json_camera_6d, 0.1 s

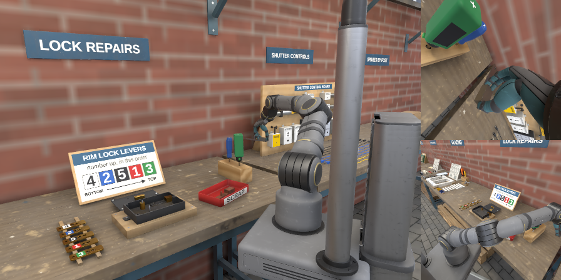R 258 -13 1418, 28 87 40, -65 -14 75, 35, tips 12 12 105, 21 59 106, 6 60 105. Base. Camera 1352, -3 -98 -20
{"arm": {"position": [0.258, -0.013, 1.418], "rotation": [-0.706, 0.474, -0.527, -0.649, -0.135, 0.748], "gripper": 0.035, "thumb": [0.012, 0.012, 0.105], "index": [0.021, 0.059, 0.106], "middle": [0.006, 0.060, 0.105]}, "base": [0.000, 0.000, 0.000]}

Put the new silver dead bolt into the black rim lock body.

{"arm": {"position": [0.273, -0.075, 1.380], "rotation": [-0.706, 0.473, -0.527, -0.649, -0.135, 0.749], "gripper": 0.020, "thumb": [0.014, 0.033, 0.101], "index": [0.019, 0.047, 0.103], "middle": [0.005, 0.053, 0.103]}, "base": [0.000, 0.000, 0.000]}
